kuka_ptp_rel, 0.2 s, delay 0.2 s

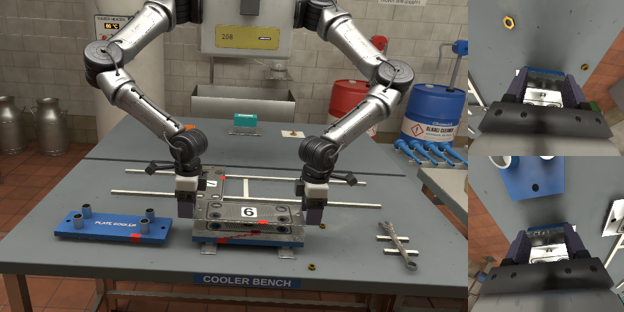R joints 64 30 -103 84 68 -64 -25, 502 -161 95, -1 -2 -100, -100 5 0, 59. L joints 61 30 -97 80 66 -67 -35, 519 166 94, 0 3 -100, 100 -5 0, 59. Torso joints 572. Base. Camera 1354 -92 606, -92 5 -39, 3 100 5

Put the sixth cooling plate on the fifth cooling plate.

R: PTP_REL {A1 -1.62, A2 -0.90, A3 -0.09, A4 -2.73, A5 -0.52, A6 1.53, A7 -1.16}
R: GRIP(59.1)
L: PTP_REL {A1 -1.48, A2 -1.02, A3 -0.07, A4 -2.82, A5 -0.50, A6 1.60, A7 -1.22}
L: GRIP(59.1)
